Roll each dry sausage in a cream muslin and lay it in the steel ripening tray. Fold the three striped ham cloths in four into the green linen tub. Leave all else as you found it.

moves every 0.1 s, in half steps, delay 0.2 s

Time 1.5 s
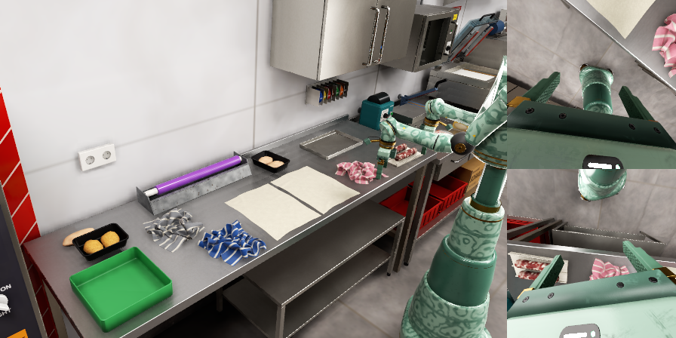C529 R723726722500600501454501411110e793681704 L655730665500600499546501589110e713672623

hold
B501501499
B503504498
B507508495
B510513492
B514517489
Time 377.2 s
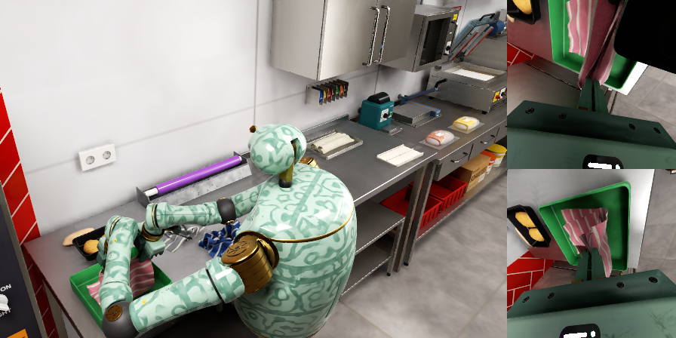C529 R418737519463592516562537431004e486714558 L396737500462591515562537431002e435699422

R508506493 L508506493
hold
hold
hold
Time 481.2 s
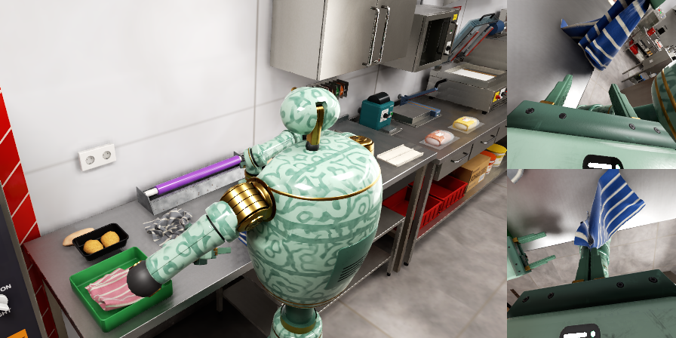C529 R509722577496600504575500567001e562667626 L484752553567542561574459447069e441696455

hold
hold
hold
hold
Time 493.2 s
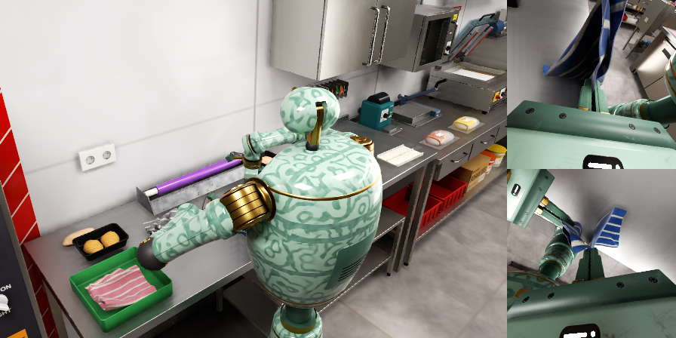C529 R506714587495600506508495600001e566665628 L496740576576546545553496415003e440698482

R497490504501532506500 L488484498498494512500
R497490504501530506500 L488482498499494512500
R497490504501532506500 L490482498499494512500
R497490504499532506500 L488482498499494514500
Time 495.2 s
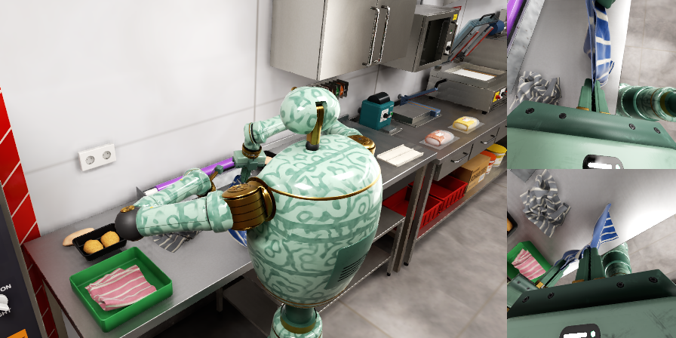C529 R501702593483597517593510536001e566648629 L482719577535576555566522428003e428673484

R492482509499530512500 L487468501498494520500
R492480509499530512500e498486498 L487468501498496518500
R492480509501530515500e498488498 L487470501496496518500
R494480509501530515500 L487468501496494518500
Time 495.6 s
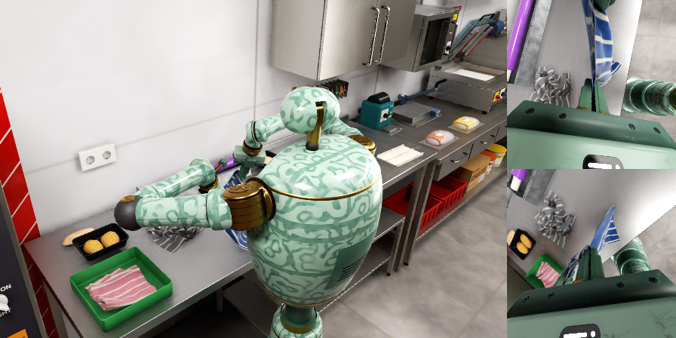C529 R499698595477595522597521512001e567645629 L479711577520581555565531430003e427667488

R494478511501530515500 L487466501498494518500
R494478511501528513500 L487468501498496518500
R494480511501528513500 L487468501496496518500
R494478511501528513500 L487466501496496518500
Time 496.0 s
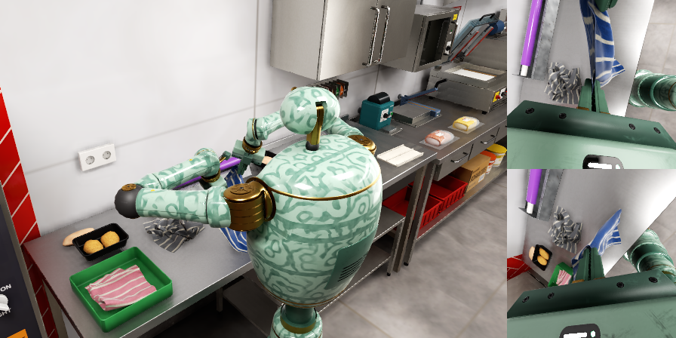C529 R497694596472592527595531492001e567642629 L477705578508584554563538432003e427660492

R494478511501526513500 L487466503498494518500
R491478512503524517500 L487466503500492520500
R491478512504522521500 L485466503501490523500
R491478512504518521500 L485466503502490521500
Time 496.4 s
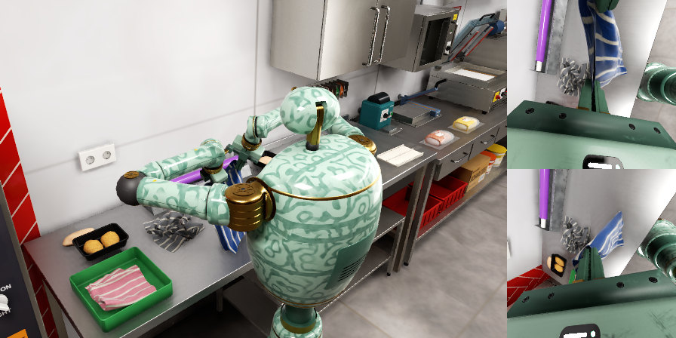C529 R495690598469590532588540475001e566638628 L475698580495584554560545434003e428653497

R491478512504518521500 L485466505502490521500
R491478512502518521500 L487466505502490521500
R491478514502518519500 L487466503502490521500
R491476514502516519500 L485464503502490521500
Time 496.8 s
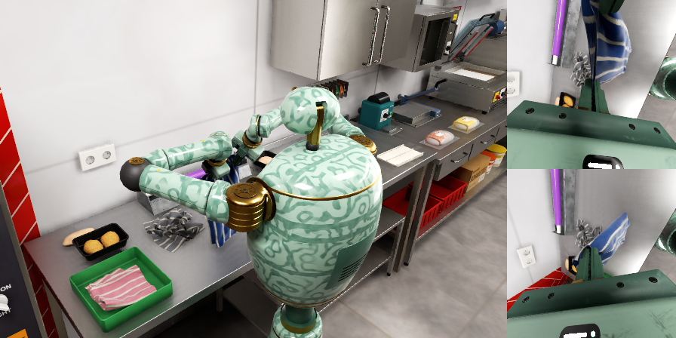C529 R493686599460584537577553465001e567636628 L472691581479581554557555439003e430645502

R491478512504516519500 L485466503500490518500
R493478513504516519500 L487466503501490516500
R493478515503516517500 L487468503501492516500
R493480515503514517500 L487470503501492516500
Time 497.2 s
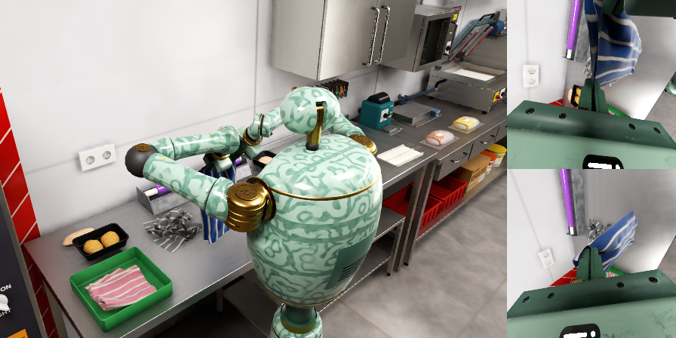C529 R491681601453577542565563457001e568634628 L469683583465576554553564444003e433637507

R493480515503514517500 L487468503501492516500
R493482513503514515500 L487470503501492516500
R496484511501514513500 L489472502501492515500
R498490510 L492482498
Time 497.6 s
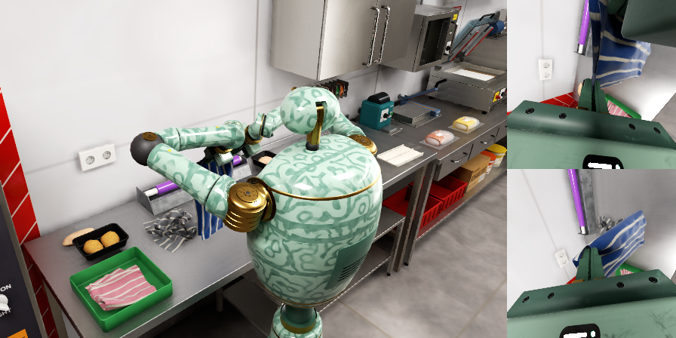C529 R488677603447571547552571453001e568633628 L467677584453571553548571448003e437629510

R501496506502506502500 L496494497499498504500
hold
L497500495
hold
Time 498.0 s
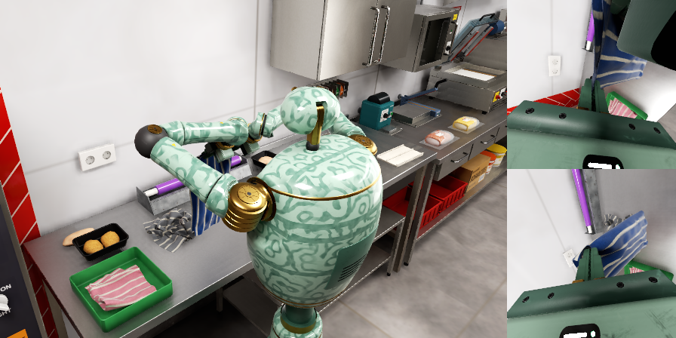C529 R487675604445567550545574450001e568632627 L466673585447567552545574450003e439625512

hold
hold
hold
hold
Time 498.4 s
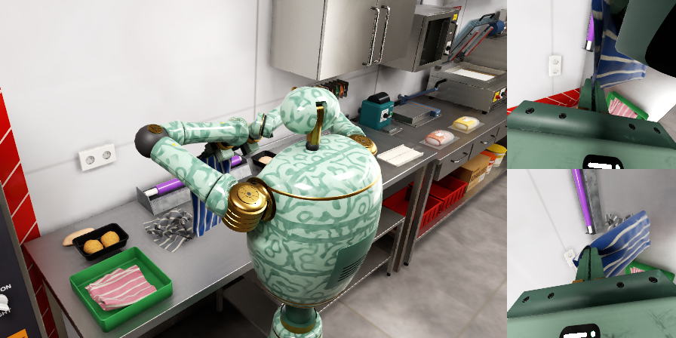C529 R487675604445567550545574450001e568632627 L466673585447567552544575450003e439625512

hold
hold
hold
hold
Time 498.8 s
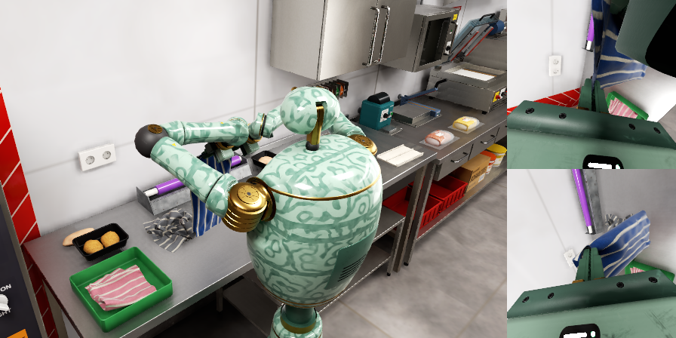C529 R487675604445567550545574450001e568632627 L466673585447567552544575450003e439625512

hold
hold
R503500507 L498500498
R501498506500500500500
L498500498
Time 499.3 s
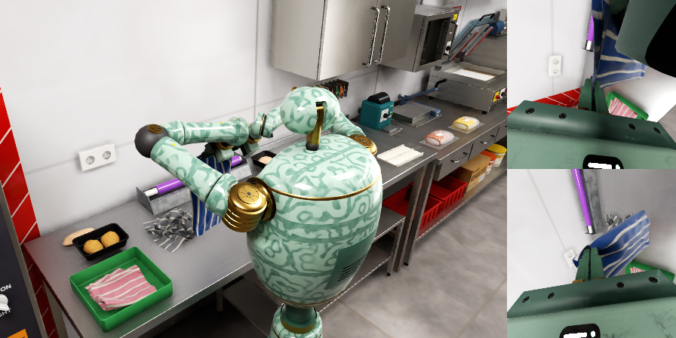C529 R487675604445567550545574450001e568632627 L466673585447567552544575450003e439625512

R501500504500498500500 L498498498
R501500504 L498498498500498500500
R499498504500500502500 L500498498
hold
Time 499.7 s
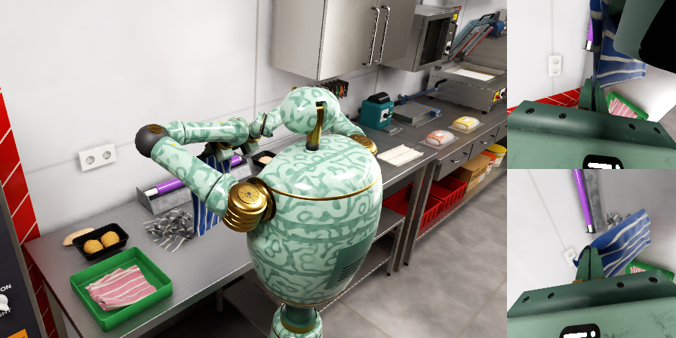C529 R487674604444567549545574450001e568633627 L466673586447567552544574450003e439625512

R502500502 L500500498498500500500
hold
hold
hold
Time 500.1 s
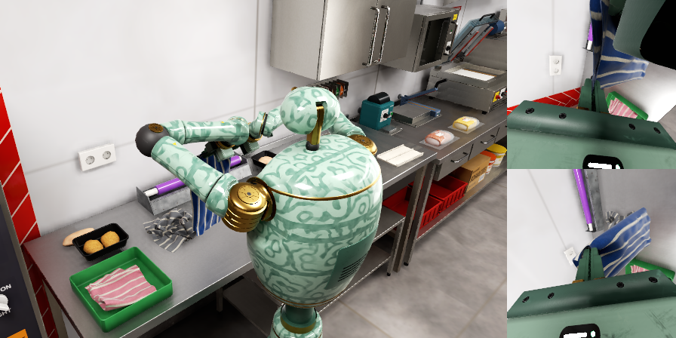C529 R487674604443566549544575450001e569634628 L466672586446566552545575451003e440625512

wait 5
B500500501
B501503509
B501509524
B502515541
L492502490 B503520555
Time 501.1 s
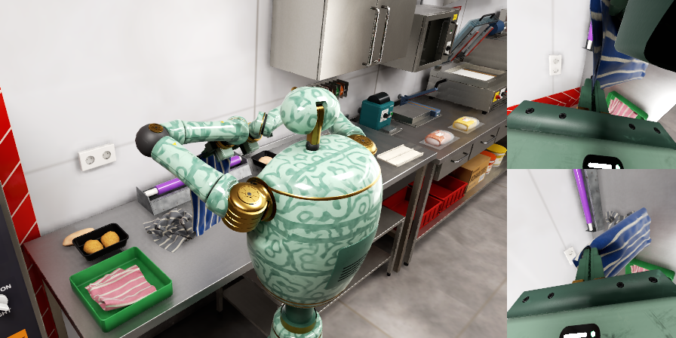C529 R486674604443566548545575451001e568633628 L465672585446567551545575451003e439625511

B503524566
B503526572
B503526573
B503526572
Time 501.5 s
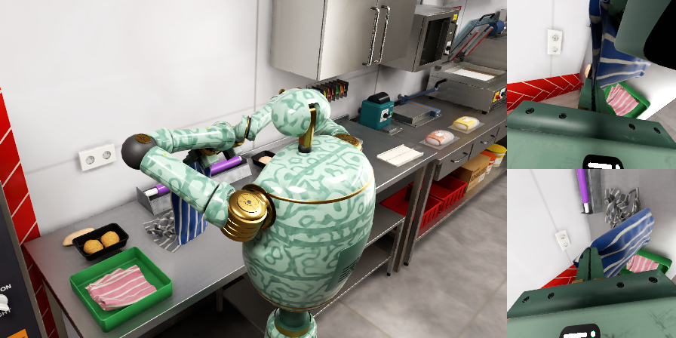C529 R466674589436566539551575458001e544634624 L449672567439567543552575458003e434625490

B503524565
B503520555
L502500498 B502515542
B501509526
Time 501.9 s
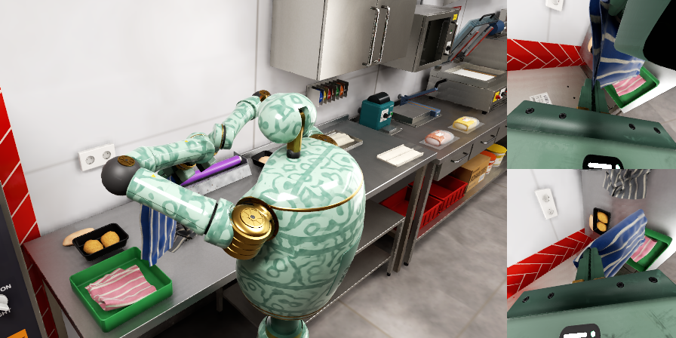C529 R444674563430566526559575469001e513634614 L431672538432567530559575470003e432625460

hold
hold
hold
hold
